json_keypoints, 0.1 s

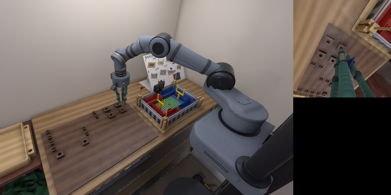R 630 202 100, 0 0 -100, -26 -97 0, 25. Base. Camera -5 547 719, 59 -51 -63, -61 -79 6
{"arm": {"points": [630.9, 201.2, 220.2, 636.3, 223.5, 100.2, 624.5, 179.7, 100.1]}, "base": [0.0, 0.0, 0.000]}

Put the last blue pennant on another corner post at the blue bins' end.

{"arm": {"points": [621.8, 183.3, 277.7, 625.5, 201.5, 157.6, 615.7, 165.1, 157.8]}}
